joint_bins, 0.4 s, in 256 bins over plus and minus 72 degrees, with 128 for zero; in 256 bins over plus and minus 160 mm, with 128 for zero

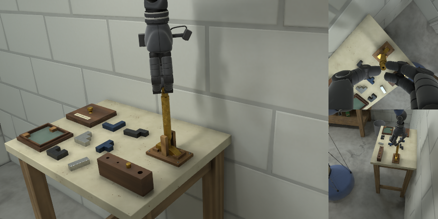R joints 116 14 -127 88 -61 26 -56, 857 -46 207, 0 0 -100, -79 -61 0, 8, tips 0 -17 159, 15 14 161, -15 13 160. Torso joints 680. Camera 188 -532 509, 74 54 -40, 56 -83 -7

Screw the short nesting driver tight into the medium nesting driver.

128 128 128 128 128 128 128 0 128 134 124 128 124 125 128 124 126 128
